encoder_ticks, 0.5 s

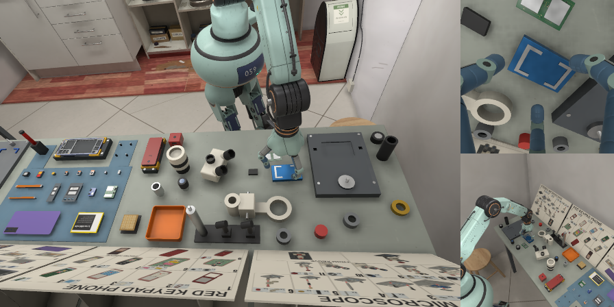R joints 26 50 81 3 44 -78, 521 -267 876, 0 -1 -100, 65 76 0, 79, tips 0 -48 146, 41 24 146, -41 24 146. Torso joints 311. Base. Camera 810 -607 1514, -53 31 -79, 63 76 -13
2349,2613,2973,2080,2553,1164,79,0,-48,146,41,24,146,-41,24,146,311,0,0,2048

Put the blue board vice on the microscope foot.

2354,2620,2981,2090,2534,1151,79,0,-48,146,41,24,147,-41,24,147,311,0,0,2048
